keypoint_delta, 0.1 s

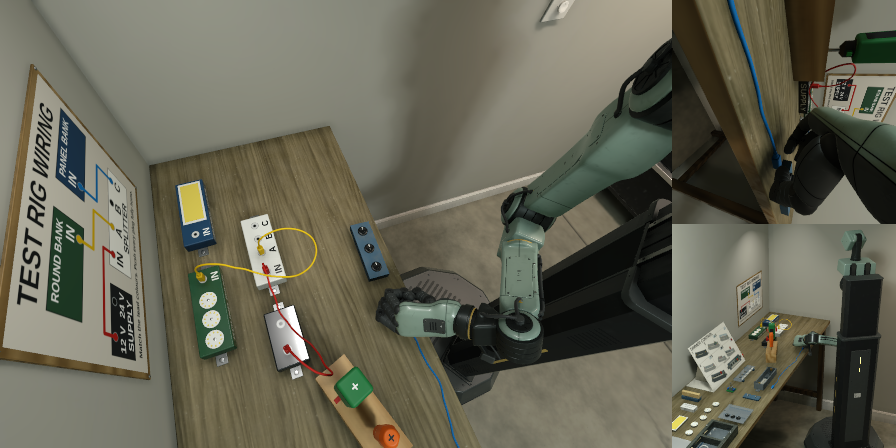R 172 721 219, -26 62 74, -94 0 -33, 12, tips 22 35 128, 23 78 130, 8 52 89, -13 48 79. Base. Camera 738, 4 87 49, 100 -5 0

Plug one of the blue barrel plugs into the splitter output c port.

R501510501504500501495500498t500500501i500500500m500500500r500500500 B500500500
